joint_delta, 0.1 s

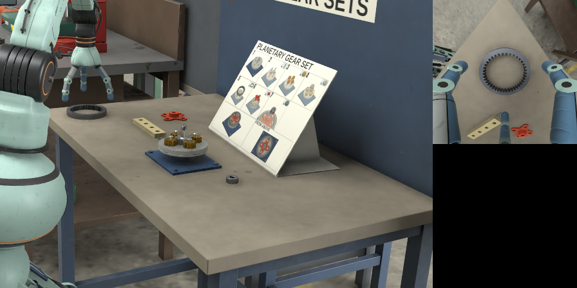R joints -57 31 96 -12 48 47, 271 438 68, 1 0 -100, 96 29 1, 140, tips 0 -78 147, 67 39 147, -68 39 147. Torso joints 226. Base. Camera -443 -1565 619, 49 82 -32, 87 -50 5

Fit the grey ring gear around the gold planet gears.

R501505502499494500501i500500500m500500500
